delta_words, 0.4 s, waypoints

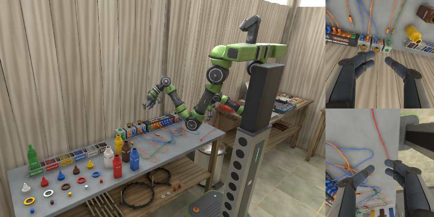R 409 743 1633, -8 99 -11, 60 -4 -80, 23, tips 0 -21 146, 12 19 147, -12 19 147. L -86 573 1418, -35 90 26, -64 -3 -76, 22, tips 0 20 145, 12 -19 147, -12 -19 146. Base. Camera 902, 2 38 93, 100 -5 0

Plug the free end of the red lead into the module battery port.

R left 30 down 53 near 89 tipaway 1 ccw 18 tipright 2 open 1t500500500i500501500m500500500 L right 0 open 1t500501500i500500500m500499500 B500500500
